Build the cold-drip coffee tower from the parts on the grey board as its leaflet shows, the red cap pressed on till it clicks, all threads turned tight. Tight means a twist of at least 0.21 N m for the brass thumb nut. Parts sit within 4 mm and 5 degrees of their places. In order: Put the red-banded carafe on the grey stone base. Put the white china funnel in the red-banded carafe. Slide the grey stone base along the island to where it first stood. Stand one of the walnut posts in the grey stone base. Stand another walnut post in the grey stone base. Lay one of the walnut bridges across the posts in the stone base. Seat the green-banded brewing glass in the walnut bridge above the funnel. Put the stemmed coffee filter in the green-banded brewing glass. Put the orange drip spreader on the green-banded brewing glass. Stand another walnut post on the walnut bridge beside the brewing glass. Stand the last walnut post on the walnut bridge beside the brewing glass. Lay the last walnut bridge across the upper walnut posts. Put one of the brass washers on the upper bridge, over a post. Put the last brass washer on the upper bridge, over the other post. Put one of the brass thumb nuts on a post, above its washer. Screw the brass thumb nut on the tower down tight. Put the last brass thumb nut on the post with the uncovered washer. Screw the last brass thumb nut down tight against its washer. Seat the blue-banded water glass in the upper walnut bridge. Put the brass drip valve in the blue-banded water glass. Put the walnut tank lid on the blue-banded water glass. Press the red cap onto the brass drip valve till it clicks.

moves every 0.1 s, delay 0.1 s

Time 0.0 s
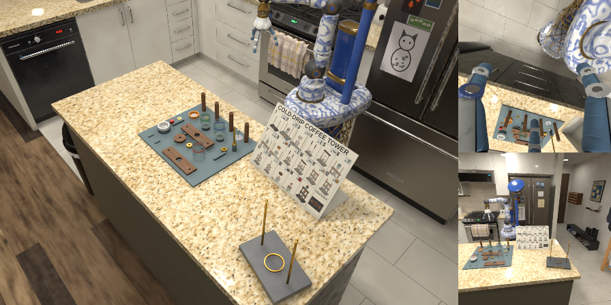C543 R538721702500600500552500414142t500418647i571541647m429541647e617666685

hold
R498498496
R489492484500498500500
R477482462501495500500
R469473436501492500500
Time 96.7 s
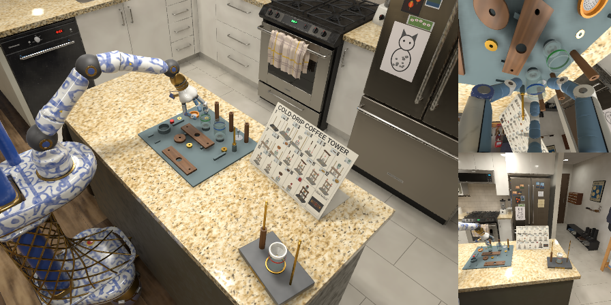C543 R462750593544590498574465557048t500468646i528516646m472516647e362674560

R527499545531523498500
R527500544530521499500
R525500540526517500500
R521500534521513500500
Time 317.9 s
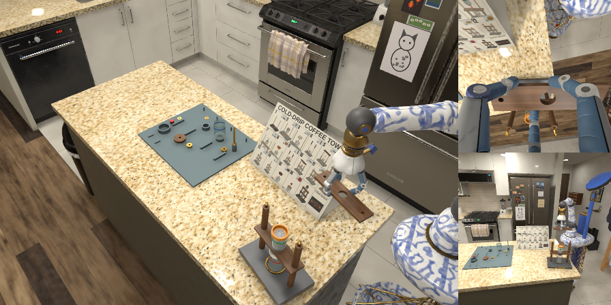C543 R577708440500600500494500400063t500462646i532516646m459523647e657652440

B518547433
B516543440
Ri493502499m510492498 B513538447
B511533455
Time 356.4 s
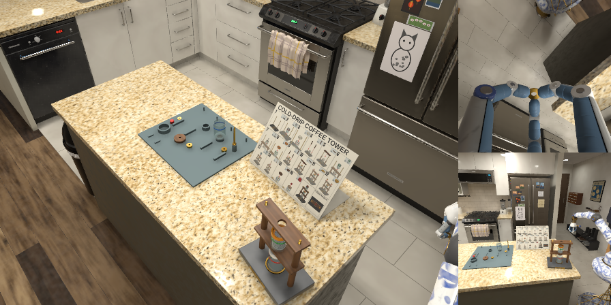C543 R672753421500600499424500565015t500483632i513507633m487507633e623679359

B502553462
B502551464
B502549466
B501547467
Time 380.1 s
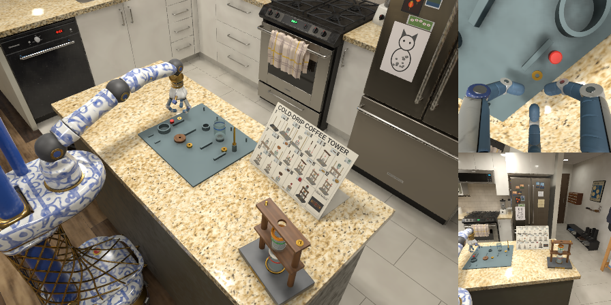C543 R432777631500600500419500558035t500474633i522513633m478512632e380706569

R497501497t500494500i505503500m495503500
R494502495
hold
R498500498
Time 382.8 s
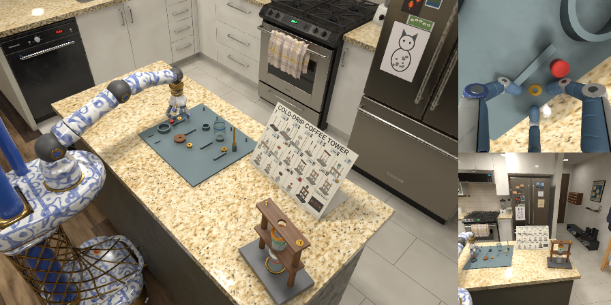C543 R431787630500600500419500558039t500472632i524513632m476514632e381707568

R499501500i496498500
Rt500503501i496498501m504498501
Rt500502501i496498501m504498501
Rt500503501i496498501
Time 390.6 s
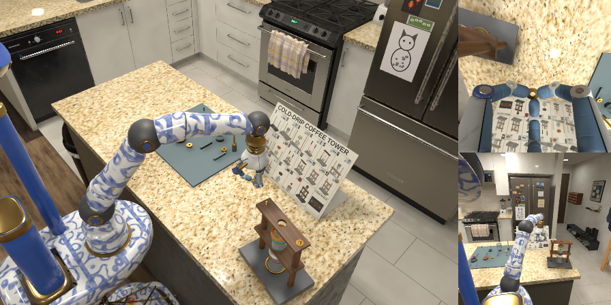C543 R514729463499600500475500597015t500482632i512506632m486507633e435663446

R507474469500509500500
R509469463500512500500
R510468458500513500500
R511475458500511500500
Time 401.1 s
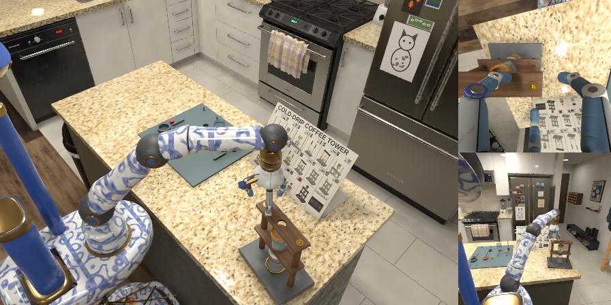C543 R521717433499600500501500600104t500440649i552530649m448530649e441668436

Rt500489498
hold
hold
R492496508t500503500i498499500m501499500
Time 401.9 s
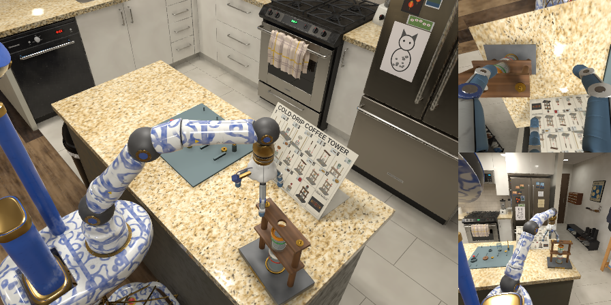C543 R516715438499600500501500600136t500425647i566538647m433538647e435663439

R470507560501493499500t500506500i490494500m509495500
R474515562501490499500t500504500i490494500m510495500
R478521561502488499500t500505500i490494500m509495500
R482527561502486499500t500506500i490494500m509494500
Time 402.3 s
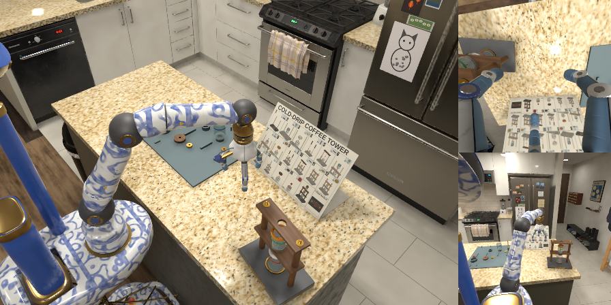C543 R503717464501600501492500600108t500436647i552530647m446531647e423656445

R484529560502485498500t500508500i490494500m510494500
R486531560502484497500t500508500i490494500m510494500
R487532560502484497500t500509500i490494500m510494500
R488534559502484497500t500508500i490494500m510494500
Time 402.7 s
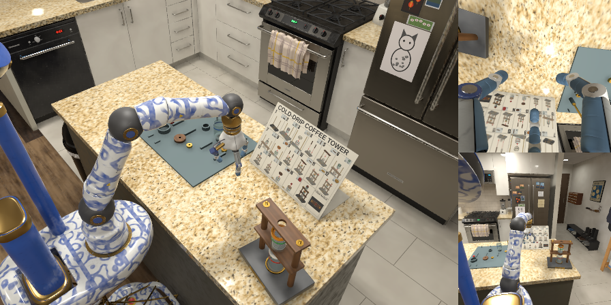C543 R496729490503600503471498596085t500444647i540523647m458524647e422657451

R490534559502484497500t500508500i489494500m511494500
R491534559502484497500t500510500i489494500m511494500
R492535559502484497500t500512500i495497500m511494500
R492535559501485497500t500512500i495497500m505497500
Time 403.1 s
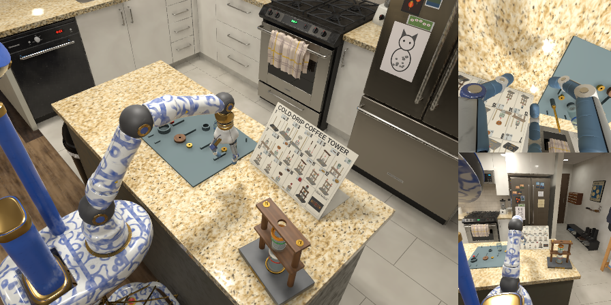C543 R492744515506600505449498586060t500454647i528516647m469518647e428662461

R493535560501485496500t500513500m505497500
R494534560502486496500t500502499i497498499m503498499
R495534559502487497500t500505498i491495497m509495497
R496531555501489497500t500505500i499500500m501500500
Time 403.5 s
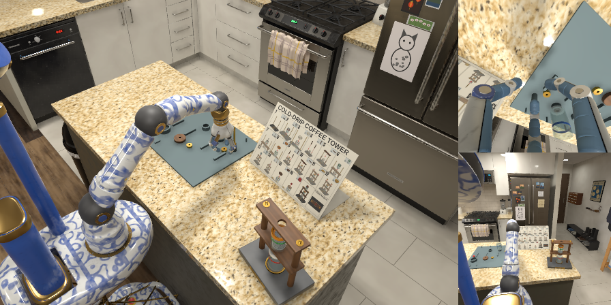C543 R489758540509599508432500573042t500468647i524514647m476514647e434673475

R497528549501491497500t500506499i496498499m504498499
R499522536501494497500t500509498i493496497m508496497
R500516523501496498500t500502500i503501501m497501501
R501508511t500500501
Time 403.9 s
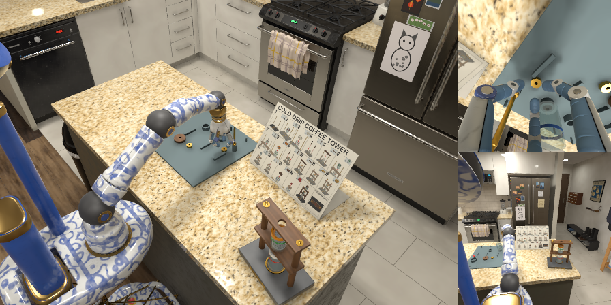C543 R488770560510599509423502563030t500474646i519511645m482511645e437688489

Rm493504502
Ri503502501
hold
hold
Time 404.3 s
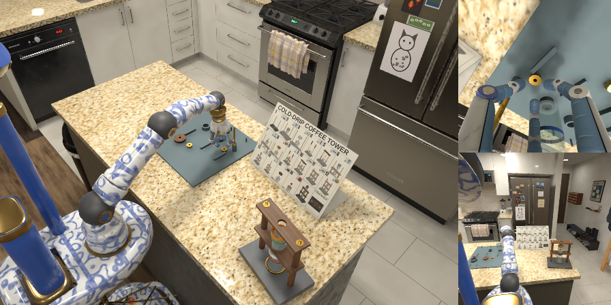C543 R488772563511599510422503562036t500474646i523513647m477513647e437690491

hold
hold
R502511502
R503521503500500501500
R502525502
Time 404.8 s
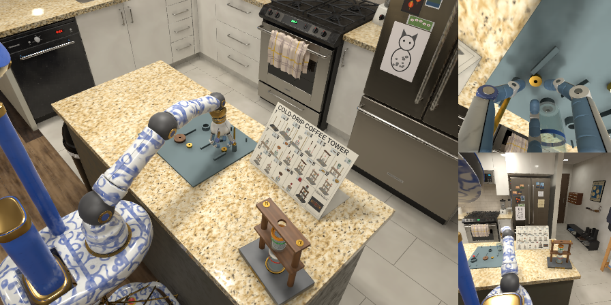C543 R488773563511599510422503562037t500474647i523513647m477513646e438691492

R501520501
R500512500
R500505500
hold
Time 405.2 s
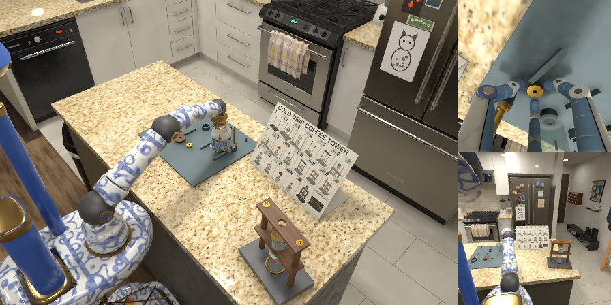C543 R489782564510599510422502562037t500474647i523513647m477513646e439696493

hold
Rt500503500i497499500m502499500
R500500500t500505500i496498500m504498500
Rt500505500i496497500
Rt500505500i496497500m504498500
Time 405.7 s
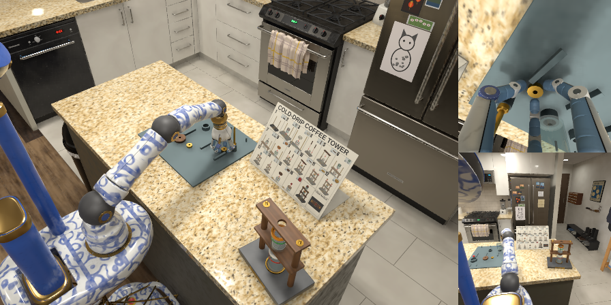C543 R489782564510599510422502562033t500476647i521512647m478513646e439696493

Rt500505500i496497500m504497500
Rt500505500i495497500m504497500
Rt500501500i499500500m504497500
Rt500504498i494497497m505497497
Rt500508496i488493494m511494494
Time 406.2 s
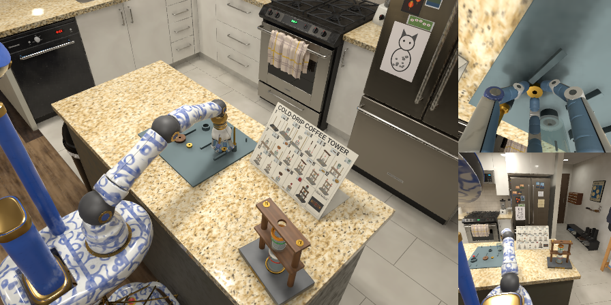C543 R489782564510599510422502562024t500481647i518510648m482510647e439696493

Rt500509496i488493494
hold
hold
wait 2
R500495500
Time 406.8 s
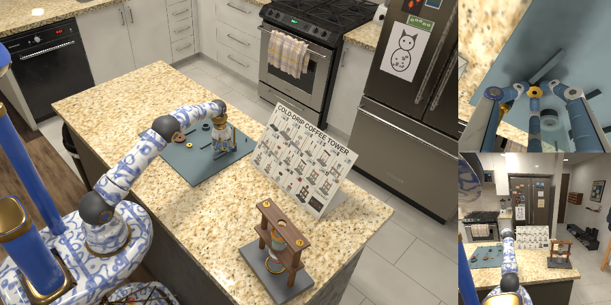C543 R489782564510599510422502562022t500482646i517509647m483510646e439696493

R500490500
R500488500
R500490500
R500494500
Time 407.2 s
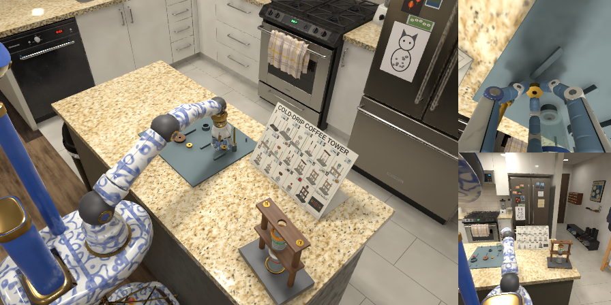C543 R489779564510599510422502562022t500482646i517509647m483510646e439695493

hold
hold
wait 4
R497491492
R495482483500501500500
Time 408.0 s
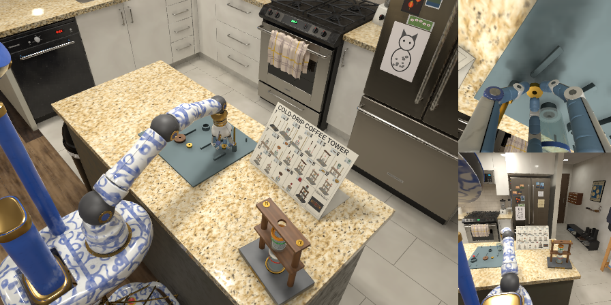C543 R489778564510599510422502562022t500482646i517509647m483510646e439694493

R499473467500503500500m510494495
R506471454500506501500
R512470444500509501500t500510496i487494494m512493494
R515470439499511501500t500511495i486493492m513492493
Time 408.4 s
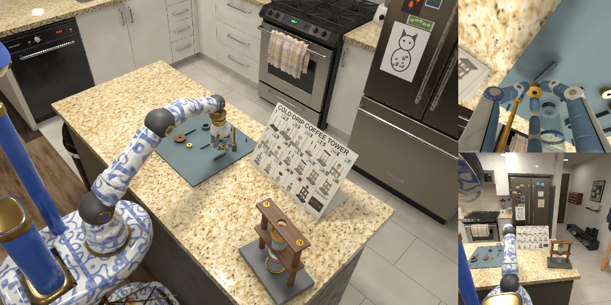C543 R489769552511599510424502566022t500482646i517509647m483510646e437681483

R517470437499512501500i485492492m514492493
R518470437499513502500m514492492
R518469437499514502500
R518467438499515502500
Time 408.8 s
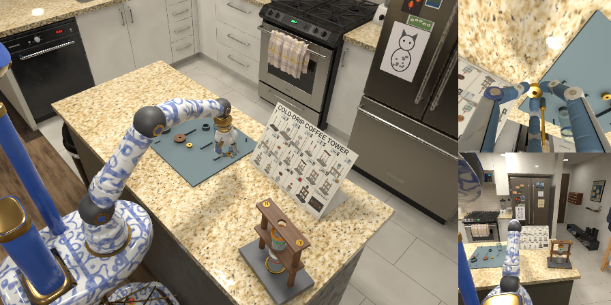C543 R494758529512599509435501576021t500482646i516509646m483510646e433668467

R518466439499515501500
R517466439499515501500
R517464440499515501500
R517463440499515501500
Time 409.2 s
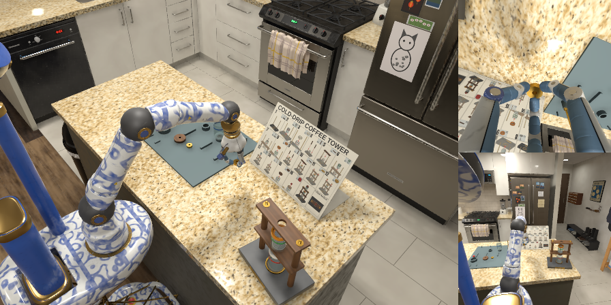C543 R501744503512599506452500588021t500482646i516509646m483510646e428660455

R517463440499515501500
R516463440499515501500
R517463441499514500500
R517463441499513500500
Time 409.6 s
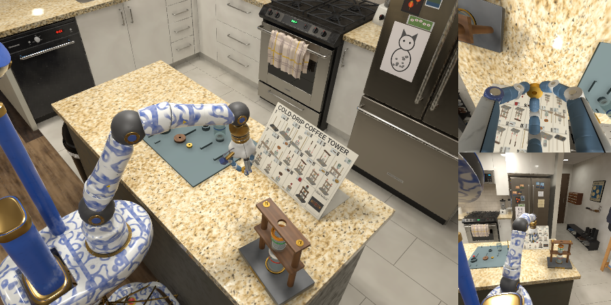C543 R508727475512599503475500597021t500482646i516509646m483510646e424657447

R518465440499513500500
R519467440499512500500
R519473443499510500500
R517479449500507500500
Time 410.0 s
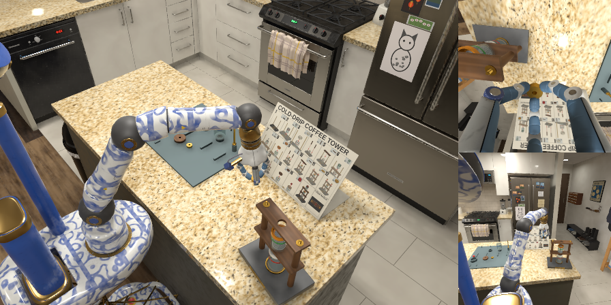C543 R515712450512599500493501600021t500482646i516509646m483510646e427658441

R513486460500505500500
R509491472
R505496486
Rt500509495i489494494m513494494
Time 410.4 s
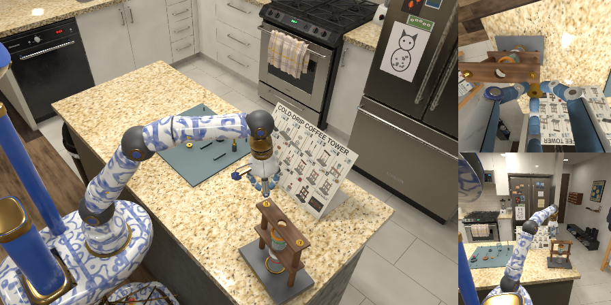C543 R520706434512599500501500600021t500482646i516509646m483510646e433662436

Rt500508497i491495496m510495496
hold
Rt500507497
Rm510494495
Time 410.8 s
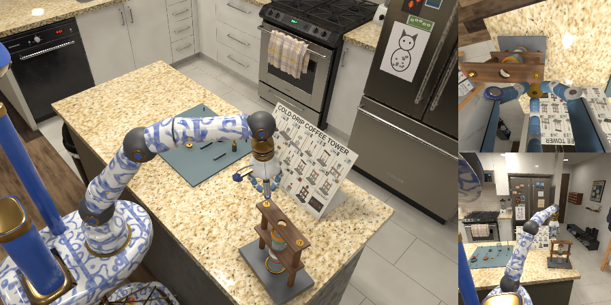C543 R520705432512599499501501600022t500482646i516509646m483510646e434662436

hold
hold
R500508500
R500516500
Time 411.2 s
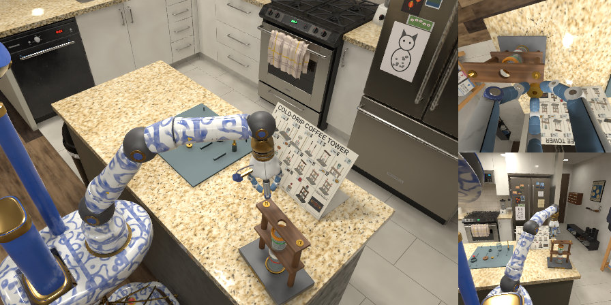C543 R520705432512599499501501600022t500482646i516509647m483510646e434662436

R501519500
R500516500t500509496i488494494m512494494
R500510500t500510495i487493493m513493493
Rt500509496i488494494m512494494
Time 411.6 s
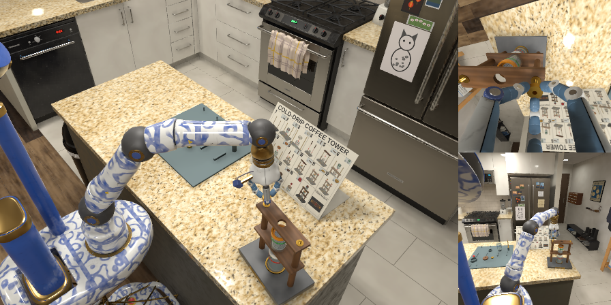C543 R521713432512599499501501600022t500482646i516509646m483510646e433661436

Rt500507497i490495495m510494495
hold
hold
R500501500
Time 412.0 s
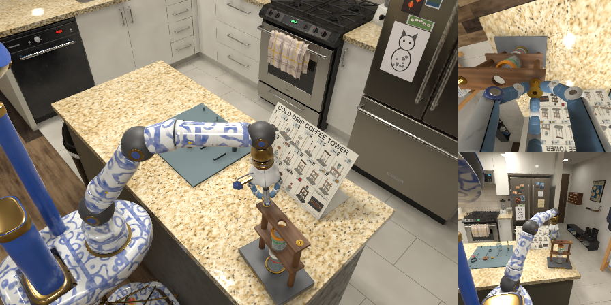C543 R521713432512599499501501600021t500482646i516509646m483510646e433661436

R500503500
R500504500
R500504500
R500505500
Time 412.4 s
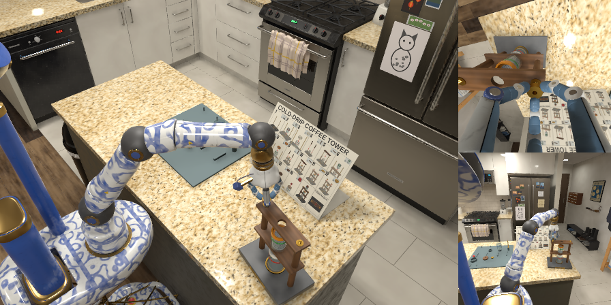C543 R521715432512599499501501600021t500482646i516509646m483510646e433661436

R500505500
R500504500
R499504500i490494495m512494495
hold
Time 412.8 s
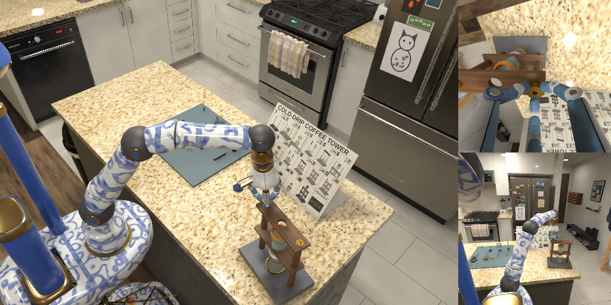C543 R521717432512599499501501600022t500483646i516510646m483510646e432661436

R500499500
Rt500508497i490493495m513493494
hold
hold
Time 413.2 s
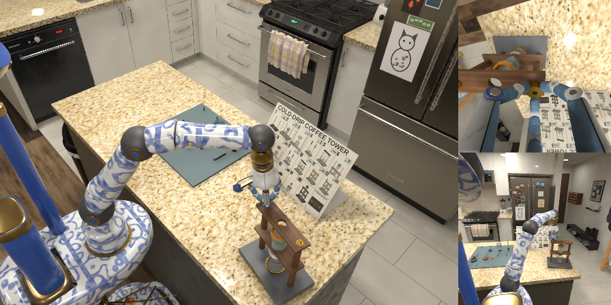C543 R521717432512599499501501600022t500483646i516510646m482510646e432661436

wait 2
R499500499t500506497i492495496m509495496
Rt500502499i498499499m503499499
Rt500499500i501500500m499500500
Rt500498500i501500500m499501500
Rt500498500i502501500m499501500
R500500500t500497500i502501500m499501500
Rt500493500i505503500m495502499
Rm495502499
Ri504502500m497501500
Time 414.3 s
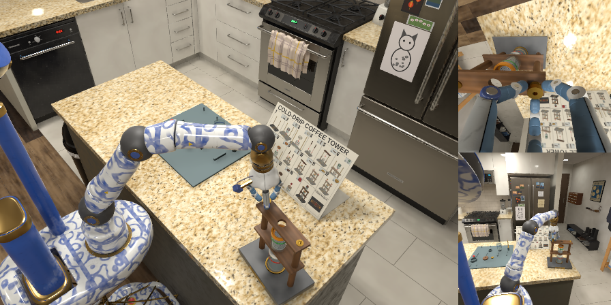C543 R521717432512599499501501600032t500477646i520512646m478513646e432661436

hold
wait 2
R501499500500500502500
R502500501500500508500
R504501501500495512500
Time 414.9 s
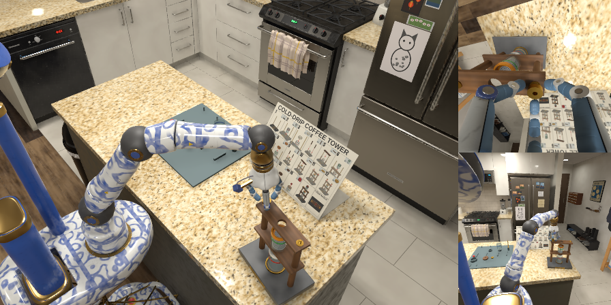C543 R521716432511599499501501600037t500474646i523513647m476514647e433662436

R503502501500475509500
R501501500500454503500
R499499500500444500500
R499500500500443500500t500502500i497498500m503498500
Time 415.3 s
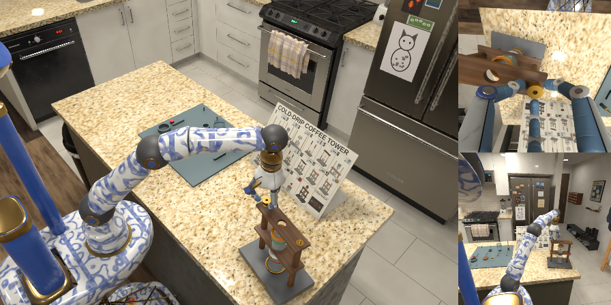C543 R521717432500600500467500595037t500474646i523513647m476514647e442668434

R500501500500443500500t500504500i496498500m504498500
R500500500501448499500i496498500m504498500
R500499500500467499500t500504500i496498500m504498500
R500500500500493500500t500504500i496498500m504498500
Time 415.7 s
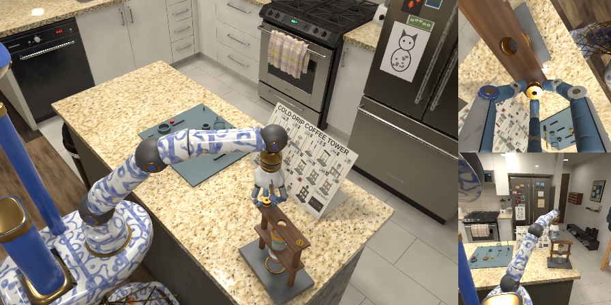C543 R521717432500600500413500550032t500476646i521512647m479512647e441668432

R500500500500524500500t500504500i496498500m504497500
R500500500500547500500t500504501i496497500m505497500
R499500500500557500500t500499500i499499499m501499499
R500500500500558501500t500505498i493497497m507496497
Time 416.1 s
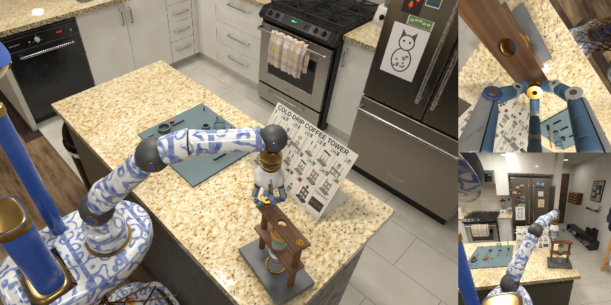C543 R521717432500600500422500562024t500480647i517509647m482510647e441668432

R500500500500558501500t500509495i487495493m512492493
R501500500500558500500t500512494i484493491m515490491
R500500500500558500500t500510495
R501499500500558500500
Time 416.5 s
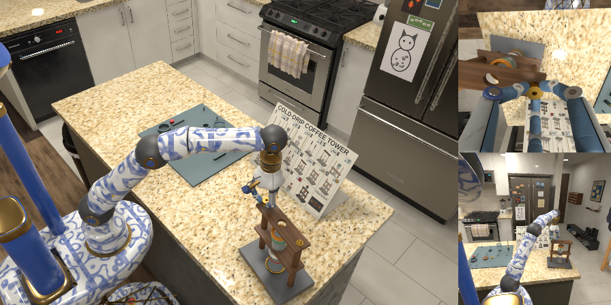C543 R521717432500600500494500600021t500482646i517507646m484511646e441668435

R501499500500558501500
R500499499500558501500i484494493m513490493
R500499499500558500500i484495493
R500499499499558500500
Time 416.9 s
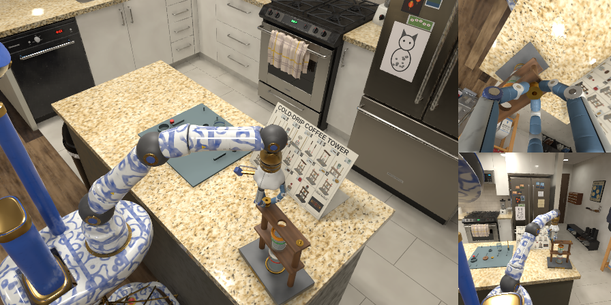C543 R521717432500600500563500578021t500482646i517507646m485511646e442668438

R500499499500558501500
R501500498500557501500
R500500498500558500500
R500499498499558500500
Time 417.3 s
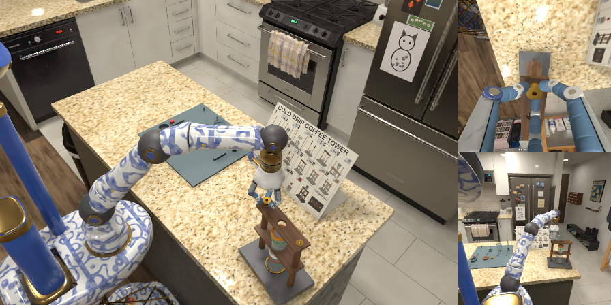C543 R521717433500600500600501495021t500482646i517507646m485511646e442668441

R500499498499558500500
R499500498500558500500
R499500498500558500500
R499499498500558501500
